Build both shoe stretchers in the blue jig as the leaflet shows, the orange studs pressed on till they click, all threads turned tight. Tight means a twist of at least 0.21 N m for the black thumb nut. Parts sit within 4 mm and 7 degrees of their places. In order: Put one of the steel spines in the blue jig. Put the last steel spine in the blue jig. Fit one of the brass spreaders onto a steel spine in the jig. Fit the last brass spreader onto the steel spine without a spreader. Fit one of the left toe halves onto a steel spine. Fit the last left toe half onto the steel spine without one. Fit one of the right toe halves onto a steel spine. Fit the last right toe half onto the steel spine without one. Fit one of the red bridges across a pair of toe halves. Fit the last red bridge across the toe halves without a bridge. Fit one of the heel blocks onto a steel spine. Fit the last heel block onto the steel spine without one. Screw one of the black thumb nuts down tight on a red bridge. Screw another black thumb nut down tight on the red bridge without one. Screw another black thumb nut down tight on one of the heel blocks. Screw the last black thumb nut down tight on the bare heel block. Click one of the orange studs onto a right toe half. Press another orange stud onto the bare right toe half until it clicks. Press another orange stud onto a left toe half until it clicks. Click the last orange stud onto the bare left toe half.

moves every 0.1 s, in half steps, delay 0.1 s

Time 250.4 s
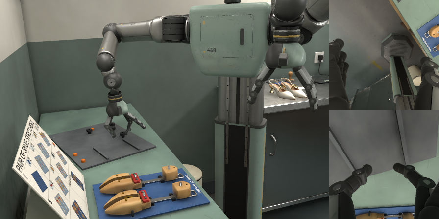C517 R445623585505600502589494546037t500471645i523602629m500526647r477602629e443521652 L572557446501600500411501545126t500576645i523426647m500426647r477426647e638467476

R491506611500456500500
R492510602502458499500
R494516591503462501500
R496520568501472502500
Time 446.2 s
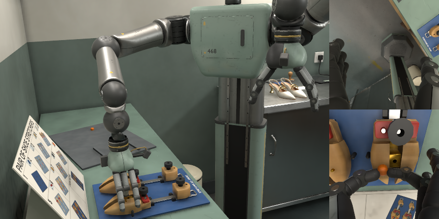C517 R462633471501600496538496408010t500484629i523578645m500512631r477578645e446529539 L572557446501600500411501545126t500576645i523426647m500426647r477426647e638468476

Rt500499500m500499500
Rm500501500
Rt500499500
R499502503t500498500m500502500
R499498503t500497501i500502499m500504501r500502499
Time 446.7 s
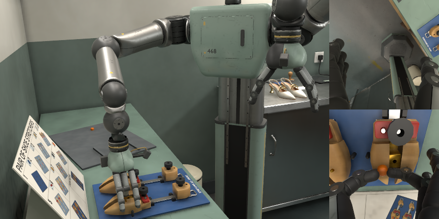C517 R462633471501600496538496408011t500483628i523578645m500512630r477578645e446529539 L572557446501600500411501545126t500576645i523426647m500426647r477426647e638468476

R499486503t500493501i500507497m500509501r500507497
R498474508t500491501i500513493m500508500r500514492
R493464522t500491501i500514492m500505500r500514492
R482464541t500492500i500513491r500513491
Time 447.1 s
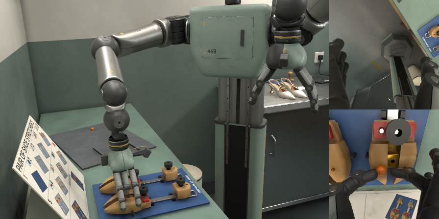C517 R462630471501600496538496408023t500478629i523586641m500520631r477587641e444527541 L572558445501600500411501545126t500576645i523426647m500426647r477426647e639468476

R478474564t500499500i500511492r500512491
R472486582t500503500i500508494r500509493
R465492594502500499500r500507495e453488573
R464498600i500503498
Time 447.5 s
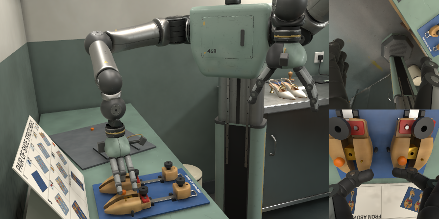C517 R457625486501600496538496408027t500475629i523598632m500520631r477600631e434524555 L572557446501600500411501545126t500576645i523426647m500426647r477426647e638467476

R465502601t500502500i500503498
R466504603i500503498r500501499
R465502601
R465502601i500501499
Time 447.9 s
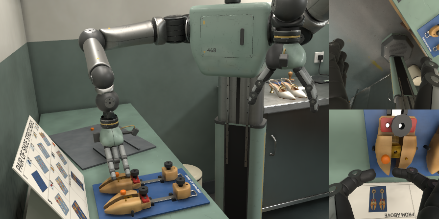C517 R449626507501600496538496408025t500477629i523602630m500520631r477601631e425523577 L572557446501600500411501545126t500576645i523426647m500426647r477426647e638467476

R466502603
R465502601
R464502603
R465502601
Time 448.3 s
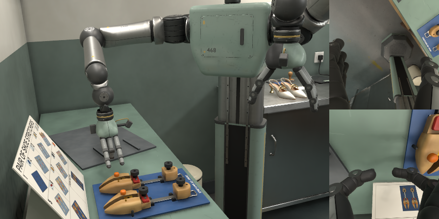C517 R441626529501600496538496408025t500478629i523602629m500520631r477601631e423522600 L572557446501600500411501545126t500576645i523426647m500426647r477426647e638467476

R467502600
R465502601
R467502600502500499500
R467502600
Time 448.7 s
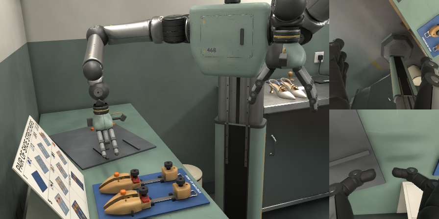C517 R433627552501600496538496408025t500478629i523602629m500520631r477601631e427521622 L572557446501600500411501545126t500576645i523426647m500426647r477426647e638467476

R466502599e532494589
R465502601e540498587
R466502603e544496582
R465500601e545498573
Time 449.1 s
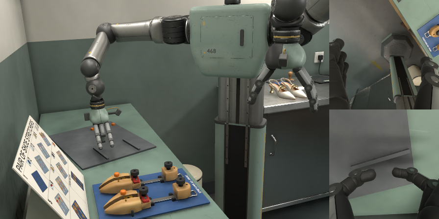C517 R425628573502600497538496408025t500478629i523602629m500520631r477601631e435520642 L572557446501600500411501545126t500576645i523426647m500426647r477426647e638468476

R465502601e542492565
R465502601e544492557
R465500601e542492551
R467500600501500502500e539492546
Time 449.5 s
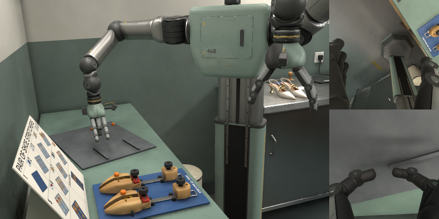C517 R417628595502600497538496408025t500478629i523602629m500520631r477601631e445518656 L572557446501600500411501545126t500576645i523426647m500426647r477426647e638468476

R467502600e536492538
R465502601
R465500601
R467500600
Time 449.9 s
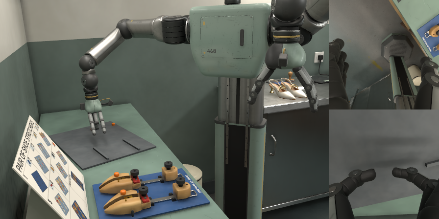C517 R408629620502600497538497408025t500478629i523602629m500520631r477601631e453516663 L572557446501600500411501545126t500576645i523426647m500426647r477426647e638468476

R465504601
R467506597e509500506
R471510585
R478516571
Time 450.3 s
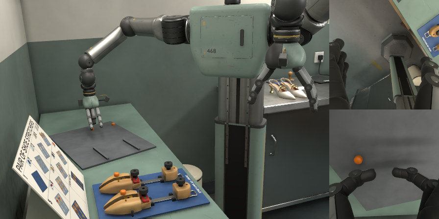C517 R402630639502600497538496408025t500478629i523602629m500520631r477601631e455515665 L572557446501600500411501545126t500576645i523426647m500426647r477426647e638468476

R487520548
R493518524
R497510509
R502502503
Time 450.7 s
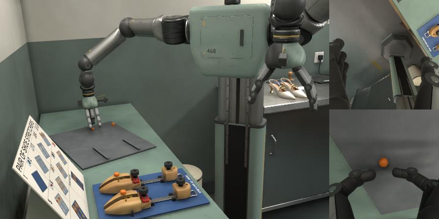C517 R398635648502600497538496408025t500478629i523602629m500520631r477601631e454516664 L572557446501600500411501545126t500576645i523426647m500426647r477426647e638468476

hold
hold
hold
hold
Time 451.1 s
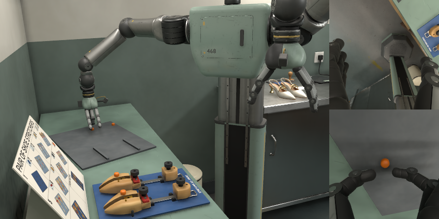C517 R398635648502600497538497407025t500478629i523602629m500520631r477601631e454516664 L572557446501600500411501545126t500576645i523426647m500426647r477426647e638468476

R504498499
hold
R504498499
hold
hold
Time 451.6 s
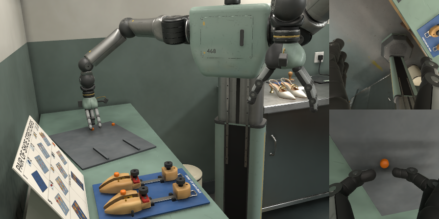C517 R399635647502600497538497407025t500478629i523602629m500520631r477601631e454516664 L572557446501600500411501545126t500576645i523426647m500426647r477426647e638468476

hold
R500506500502500499500
R499514498
R501520497
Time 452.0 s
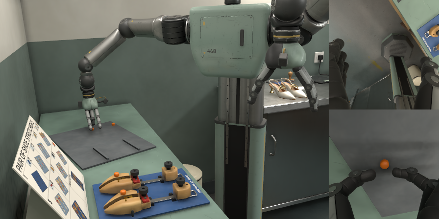C517 R398637647503600498538497407025t500478629i523602629m500520631r477601631e453516663 L572557446501600500411501545126t500576645i523426647m500426647r477426647e638468476

R503522501
R503520501
R503514501
R503506501
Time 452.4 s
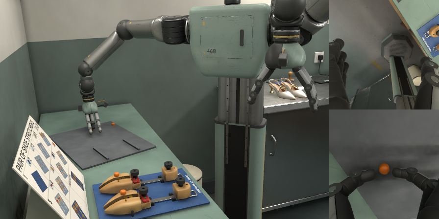C517 R398641647503600498538497407025t500478629i523602629m500520631r477601631e451518661 L572557446501600500411501545126t500576645i523426647m500426647r477426647e638468476

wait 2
Rt500502500m500498500
Rt500505500m500494500
hold
Rt500504500m500494500
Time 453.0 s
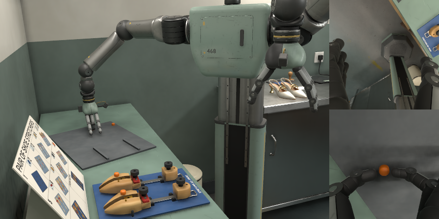C517 R398642647503600498538497407018t500481629i523602629m500516631r477601631e451518661 L572557446501600500411501545126t500576645i523426647m500426647r477426647e638468476

Rt500503500m500494500
Rt500503500m500494500
Rt500503500m500494500
Rt500500499m500498499
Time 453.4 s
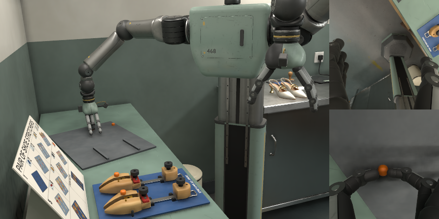C517 R398641647503600498538497407011t500483630i523602629m500512632r477601631e451518661 L572557446501600500411501545126t500576645i523426647m500426647r477426647e638468476

Rt500502498i500498502m500495497r500500499
Rt500504496i500495504m500492494r500497502
Rt500506496i500494505m500491494r500494505
Ri500494505r500494505
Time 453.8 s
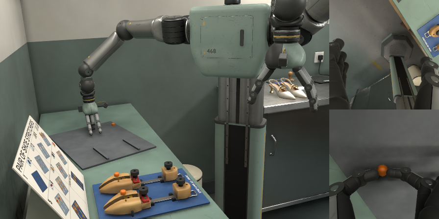C517 R398642647503600498538497407011t500482629i523599632m500511631r477596635e451518661 L572557446501600500411501545126t500576645i523426647m500426647r477426647e638468476

Rt500507496i500494505m500490494r500495504
Ri500494505r500496503
Ri500493505
R503496501i500493504
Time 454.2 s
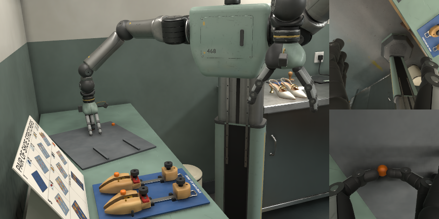C517 R398642647503600498538497407011t500482629i523592638m500511631r477591639e451518661 L572557446501600500411501545126t500576645i523426647m500426647r477426647e638468476

R503482501i500494504r500498501
R503466498i500493504
R507452488i500493504e519488516
R512446475500498500500i500496502r500498501
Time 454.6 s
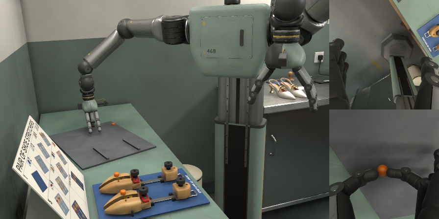C517 R399635646503600498538497407011t500482629i523584642m500511631r477588640e453516663 L572557446501600500411501545126t500576645i523426647m500426647r477426647e638468476

R520450452500496500500i500497502r500496502
R527458430500494500500i500497501
R534470411500492500500r500496502
R537482402500492500500i500499500r500496502
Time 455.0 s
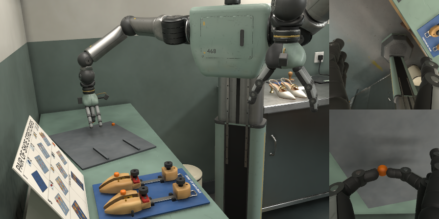C517 R404626632502600498542498409011t500482629i523580644m500511631r477584642e455513665 L572557446501600500411501545126t500576645i523426647m500426647r477426647e638468476

R541490397500492500500i500498501r500496502e481512486
R541492394500492500500
R540492395497492499500r500497501
R542494399499492498500
